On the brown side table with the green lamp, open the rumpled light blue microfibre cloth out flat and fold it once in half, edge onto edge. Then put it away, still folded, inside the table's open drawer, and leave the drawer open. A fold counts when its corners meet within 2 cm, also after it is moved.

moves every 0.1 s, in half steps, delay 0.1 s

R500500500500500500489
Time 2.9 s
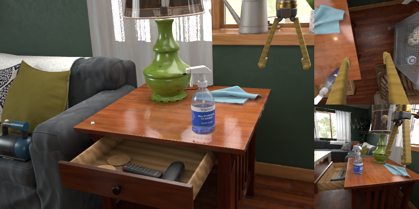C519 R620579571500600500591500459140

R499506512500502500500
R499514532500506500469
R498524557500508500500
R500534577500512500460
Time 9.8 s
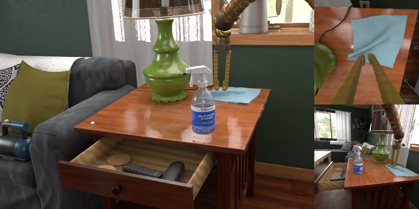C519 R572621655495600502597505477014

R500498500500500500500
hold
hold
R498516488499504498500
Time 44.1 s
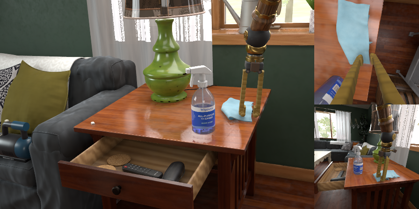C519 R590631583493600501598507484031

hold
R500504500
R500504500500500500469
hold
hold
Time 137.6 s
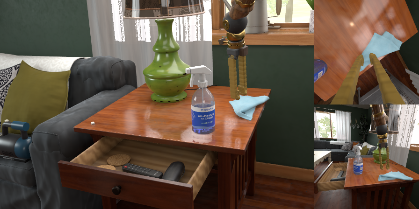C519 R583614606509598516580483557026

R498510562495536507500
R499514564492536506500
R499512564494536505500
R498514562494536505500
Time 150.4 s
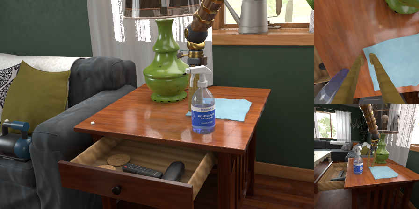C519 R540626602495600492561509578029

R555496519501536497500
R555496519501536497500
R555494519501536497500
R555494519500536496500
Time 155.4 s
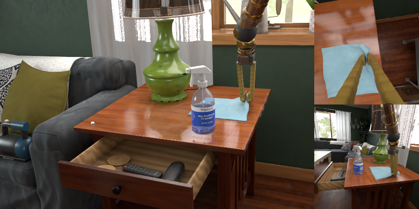C519 R597624621510597521591500458004

hold
hold
hold
hold
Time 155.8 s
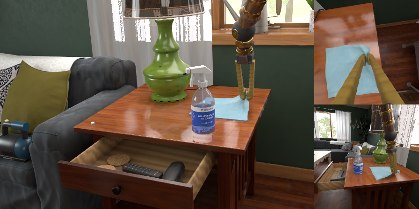C519 R597623621512596525591499459004

R500510500495500503500
R497520499491500505500
R497526499489500506500
R497526499488500506500
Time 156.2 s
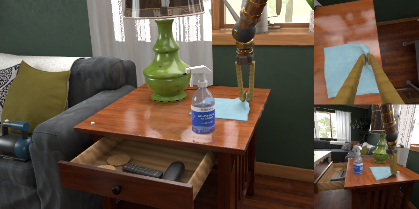C519 R596626621510598520591499459004

R497526499488500506500
R497522499489500506500
R500512500
hold
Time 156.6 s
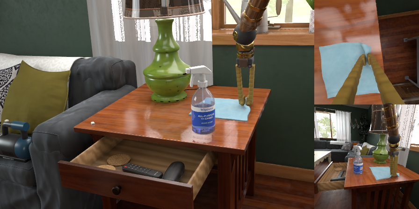C519 R596631621506599512591500459004

hold
hold
R500500500500500500522
hold
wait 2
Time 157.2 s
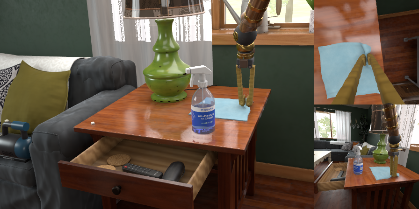C519 R596631621506599513591500459007

hold
hold
hold
hold
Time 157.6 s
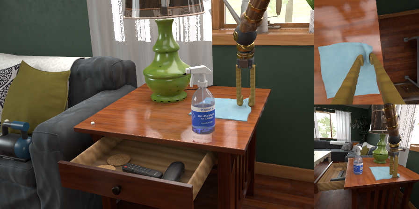C519 R596631621506599513591500459026

R500496500
R497480499497500504500
R494464501496500509500
R479458507495500512500
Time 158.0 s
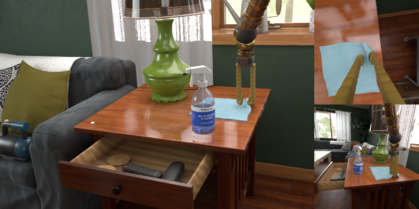C519 R596627621503599511591502459026

R459462512493500513504
R431474520496498513500
R409488525498498514507
R397496527498500514500
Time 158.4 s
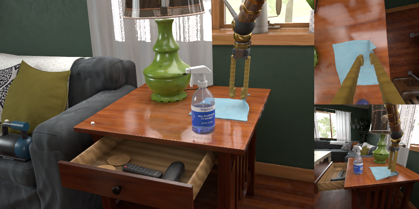C519 R582622625494599508591509459031

R399498528500500513500
R403500526499500512500
R409504525501500511500
R415510524503500510500
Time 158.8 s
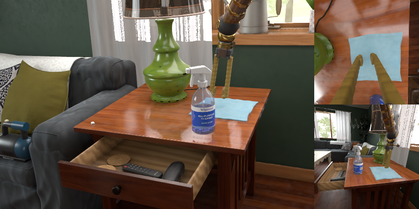C519 R561622631487599507590515459033

R419510522503500510500
R435512518
R451506514501500506500
R472504508
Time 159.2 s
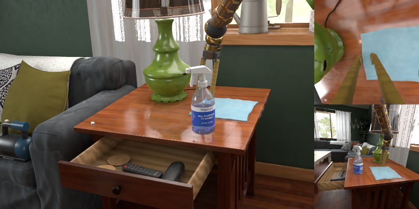C519 R546624635482598508589519459033

hold
hold
hold
hold
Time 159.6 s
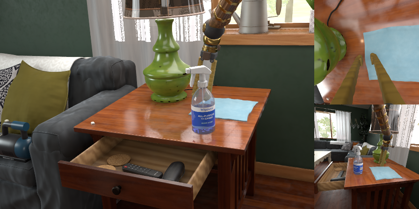C519 R546624635481598508589520459033

hold
R500516504502504490500
R500530509503510480500
R499534507497508477500
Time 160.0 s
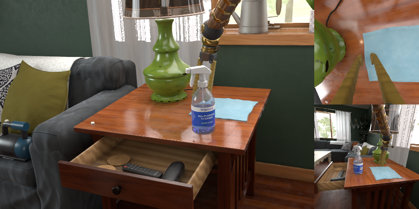C519 R546628636488599509589515456033

R500526504491502478500
R500526500491500482500
R500518500494500488500
hold
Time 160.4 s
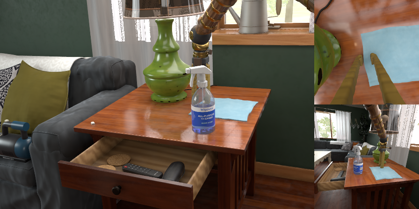C519 R546632637501600503589500455033

R502508499499500498467
hold
hold
R499506498
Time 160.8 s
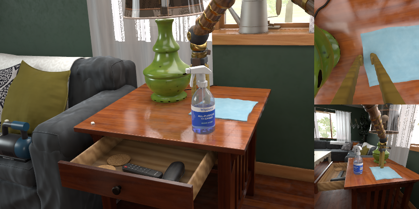C519 R546633637503600502589499455024

hold
hold
hold
hold
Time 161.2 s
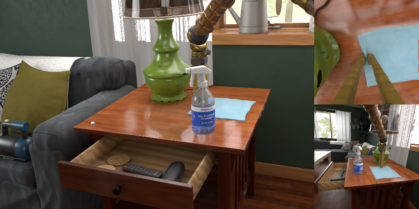C519 R546633637503600503589499455005

hold
hold
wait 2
R501498497506500512500
R506492495511500526500
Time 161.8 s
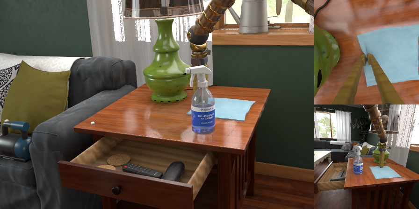C519 R546632637500600504589502455004

R512486494516500535500
R519480492517500536500
R521480489516500535500
R526484489515498533500
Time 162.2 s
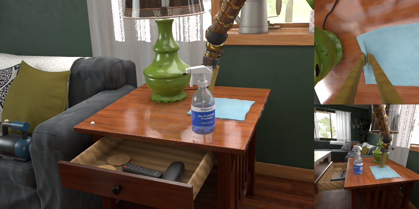C519 R549629635476596516585529457004

R524488490514498531500
R524490490511500530500
R523494488511500530500
R523492488513498529500
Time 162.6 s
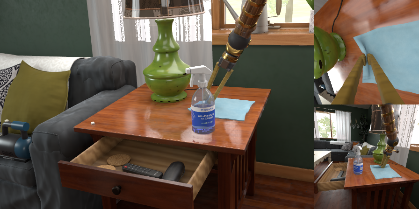C519 R555627632454585526575553462004

R526494489514498527500
R527496486513498529500
R535498484515500533500
R544498481515500533500
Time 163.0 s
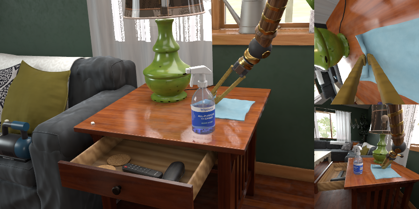C519 R561627629439572533564569468004

R551496478513498525500
R557496475509498518500
R562498472
R565500468503498505500
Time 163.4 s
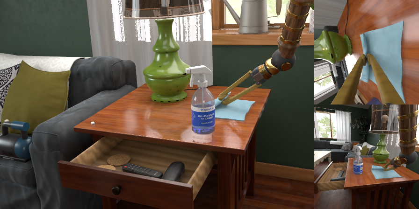C519 R573626624430560538554580473004

R566500467502498504500
R566502470
R561502470501498502500
R556502473501498502500
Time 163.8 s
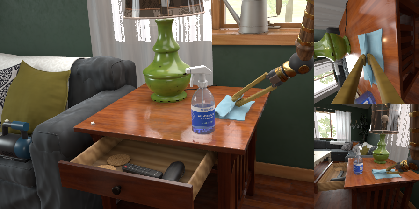C519 R587626617428558538553581475004

R545504479
R529504487500500500500
hold
hold
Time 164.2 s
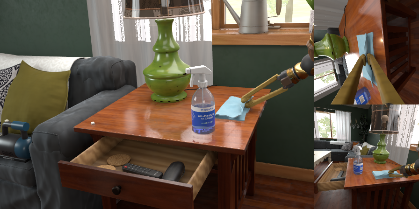C519 R594627614428557538552582475004

hold
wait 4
R502498499500500500516
hold
hold
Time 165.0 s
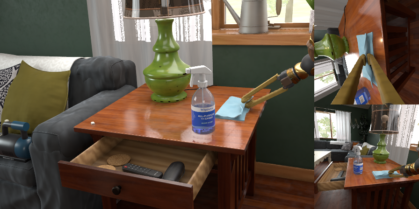C519 R594627614428558538552582475004

hold
hold
R500500500
hold
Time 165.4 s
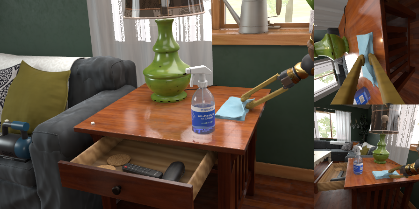C519 R594627614428558538552582475020

hold
R505494497500500500503
R516484492498500496500
R522474486498498492505
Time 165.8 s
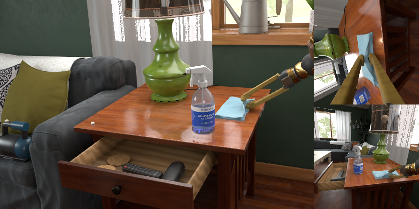C519 R595626613428558538553581475020

R518470484499492485500
R510472484501486481507
R499478485505480475500
R493482486506476472500
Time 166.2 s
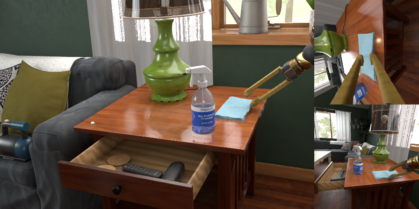C519 R598620610433567533565574482027

R491482487506476472500
R488482486508476473500
R488484486508474473500
R488484486506474472504
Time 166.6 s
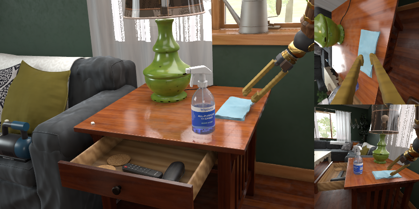C519 R595617607443578526580559499027

R486486487506476472500
R485488485508476473505
R484490483508474473500
R484494483507472474500
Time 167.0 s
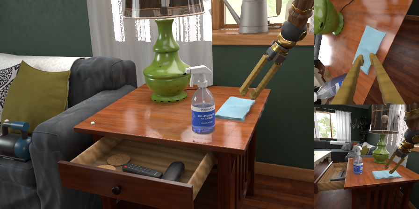C519 R592614604455587521589542518030

R480496483504472478500
R480496483502470478500
R479500482502470478500
R479502482502470478503
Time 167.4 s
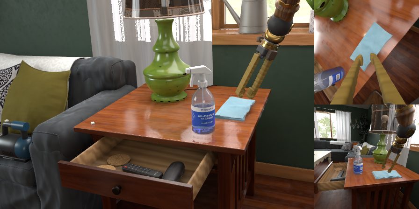C519 R588614600466593515588526539032

R476504481502468478500
R476506481502468478500
R475508482503470480500
R476506481503470480500
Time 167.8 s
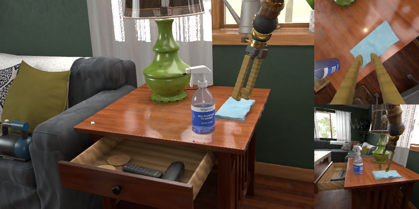C519 R583615596478597510580512559035

R476506481502470478500
R476506481502470478503
R475506482503468480500
R475506482503468480500
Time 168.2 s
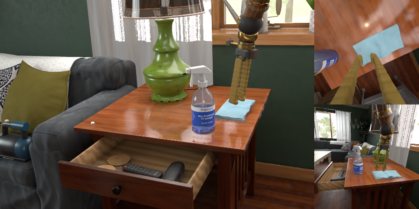C519 R578617592491599509565499576035

R477506483502470478500
R477506483503472480500
R481504485502476483500
R487502489502482487500
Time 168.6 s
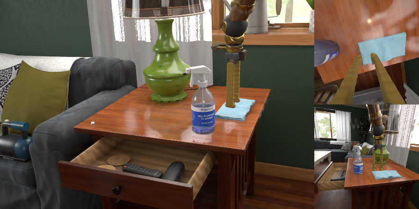C519 R573618588503599510547489588038

R493502495501490493500
hold
hold
hold
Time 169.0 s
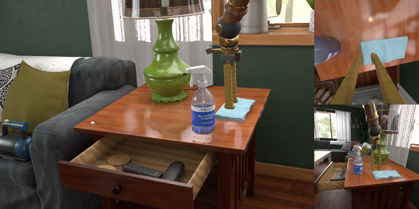C519 R572618588506599511542488590038

R500514500
R498532501
R498546501500502500500
R499548503
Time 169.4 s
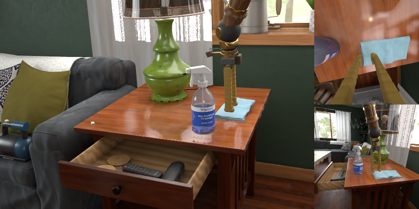C519 R572624588506599511543488590038

R499542503
R498530501
R500522500
R502518499
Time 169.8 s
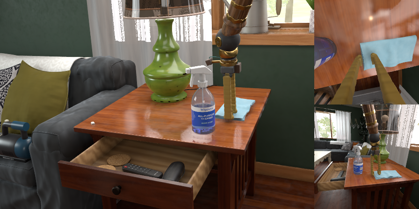C519 R572632588506599511543488589038

hold
R500506500
R500506500500500500490
R500506500500500500490
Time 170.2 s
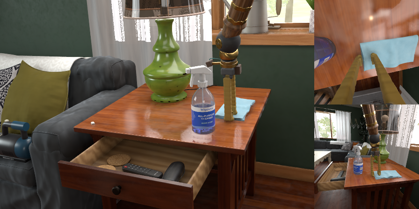C519 R572632588506599511543488589038

R500504500500500500490
hold
hold
R500504500502500499490
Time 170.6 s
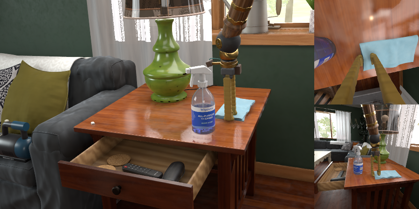C519 R572632588505599510543488590028

R502504499502502499490
R500504500500500500490
R500504500500500500490
hold
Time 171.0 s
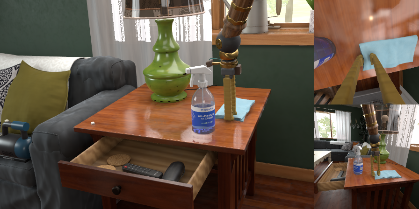C519 R572632588505599511543488589027

hold
R502504499500500500490
R502504499500500500491
R499504498498500501492
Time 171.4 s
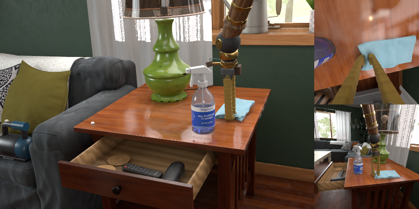C519 R572632589506599512543487589010

R499504498498500501494
R501504497498500501495
hold
hold
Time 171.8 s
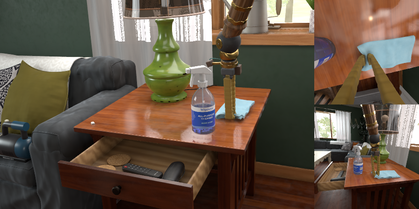C519 R572632589505599511543487589007

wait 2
R500484500494500501500
R502460504490500503500
R504430507486500507500
R505408509484500508500
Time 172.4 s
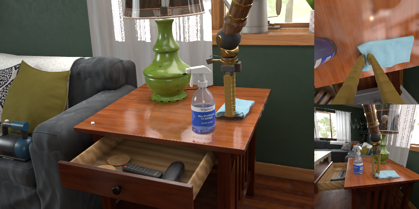C519 R572627589504600507543492590007

R506396511488500506500
R507396510
R508396507
R506394503
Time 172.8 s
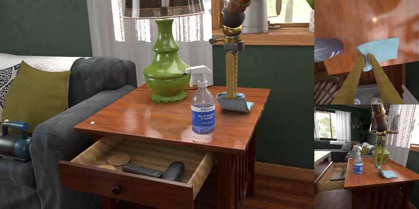C519 R574605591500600501544500590007

R507396496497506499500
R505398488497514499500
R505400479500518500500
R503406476500520500500
